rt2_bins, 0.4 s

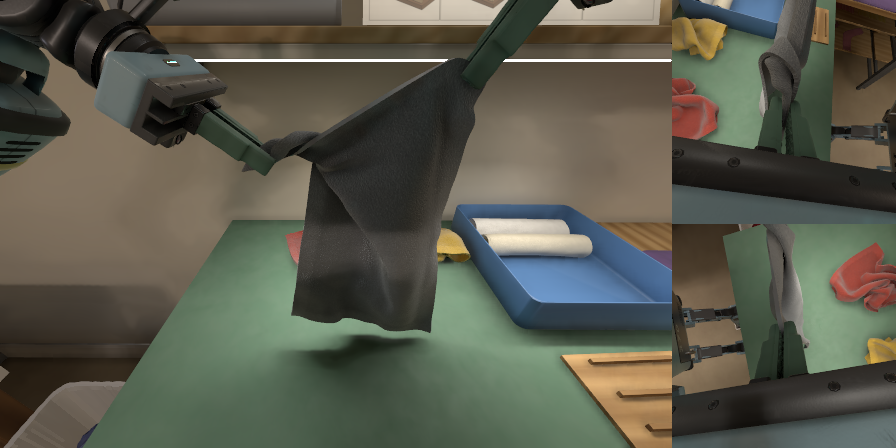R 492 -124 426, 0 53 -85, 100 -1 0, 3. L 495 78 345, 0 -77 -63, -100 0 0, 6. Base. Head 0 33. Camera 233 0 432, 84 0 -54, 0 -100 0

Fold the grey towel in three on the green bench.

0 128 128 140 128 128 128 255 128 111 108 85 128 129 242 128 128 128 128 128
